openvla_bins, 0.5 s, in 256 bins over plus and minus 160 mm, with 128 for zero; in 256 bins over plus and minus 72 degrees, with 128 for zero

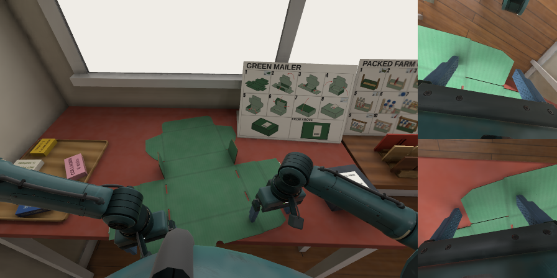R 181 219 573, -5 73 68, -97 13 -21, 104. L -142 277 517, 9 70 71, -97 24 -11, 104. Base. Head -8 44. Camera 572, 0 -72 -70

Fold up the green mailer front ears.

115 129 125 128 128 128 242 141 124 131 128 128 128 241 128 128 128 128 128
